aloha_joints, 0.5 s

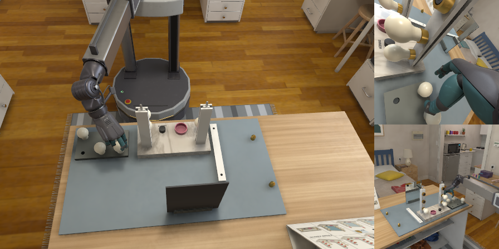R joints 9 88 335 -154 67 121, 902 -58 113, -2 -8 -100, 73 68 -6, 71, tips 15 5 122, 24 91 123, 7 90 123, -8 32 78, -18 32 70. Torso joints 638. Base. Camera 1414 148 973, -56 6 -83, 4 100 5
[0.160, 1.527, 0.335, -2.681, 1.173, 2.113, 0.76, 0.015, 0.005, 0.122, 0.024, 0.091, 0.123, 0.007, 0.090, 0.123, -0.008, 0.032, 0.078, -0.018, 0.032, 0.070, 0.638, 0.000, 0.000, 0.000]

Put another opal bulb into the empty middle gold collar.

[0.159, 1.507, 0.336, -2.676, 1.152, 2.102, 0.72, 0.015, 0.008, 0.122, 0.024, 0.088, 0.123, 0.007, 0.087, 0.123, -0.008, 0.031, 0.078, -0.018, 0.032, 0.070, 0.638, 0.000, 0.000, 0.000]
